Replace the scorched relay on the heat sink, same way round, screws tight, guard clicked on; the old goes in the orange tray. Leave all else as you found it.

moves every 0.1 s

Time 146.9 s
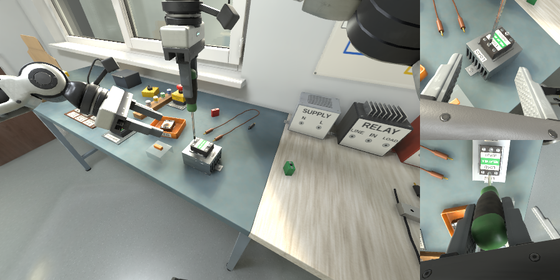C542 R486539339500600500490500401029e542497294 L466560335578559520525500403064e375535270 E506542

R501500500500441500500
R501500501500441500500
R500500501500441500500
R500500501500441500500e498503502
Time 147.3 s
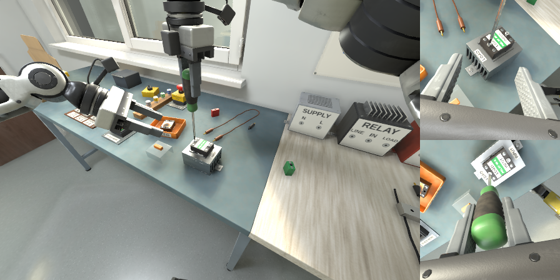C542 R487539340500600500569500428029e542500296 L466560335578559520525500403064e375535270 E506542

R500500501500440500500
R500500501500440500500
R499500501500441499500
R499500501500445499500
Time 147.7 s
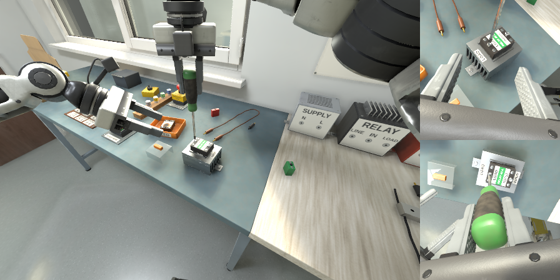C542 R486539340500600500600500507029e542501297 L466560335578559520525500403064e375535270 E506542

R499501500500465500500
R500502500500487500500
R501505500
R500507500500499500500
